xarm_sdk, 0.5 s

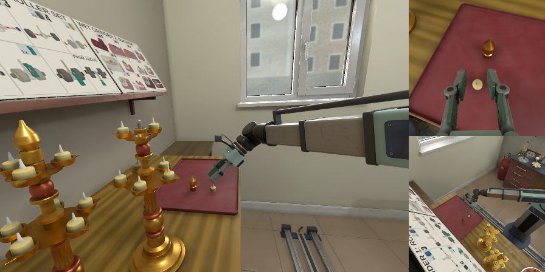R 578 -529 72, 70 26 -67, 35 -94 0, 34. Camera 474 121 403, 19 -95 -25, -98 -18 -6
arm.set_servo_cartesian([577.7, -528.9, 72.1, 180.0, -47.9, 20.2])
arm.set_gripper_position(305)

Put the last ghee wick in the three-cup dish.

arm.set_servo_cartesian([577.4, -528.7, 35.1, 180.0, -47.9, 20.2])
